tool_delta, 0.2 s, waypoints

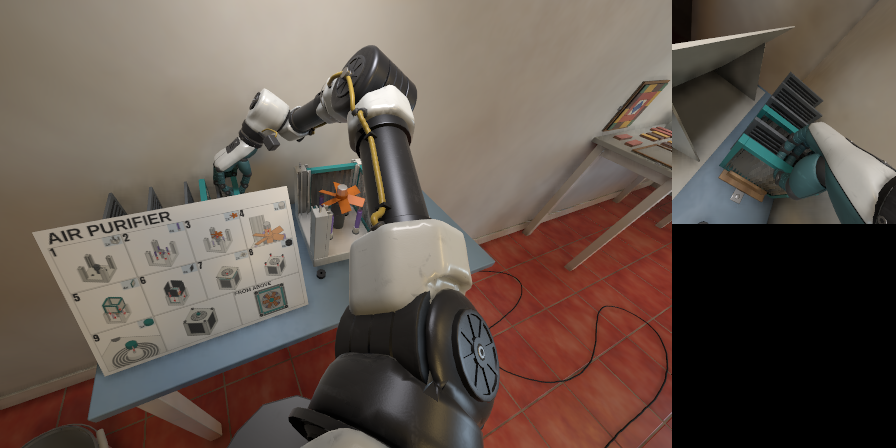R -224 441 551, 0 100 1, -92 0 -40, 10, tips 16 37 123, 22 62 125, 3 62 124, -10 40 66, -21 39 60. Base. Head -64 42. Camera 610, 6 70 71, 100 -9 0

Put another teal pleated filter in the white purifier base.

R500500496500500500490t502516493i499493498m501493497l500500500 B500500500 E501500
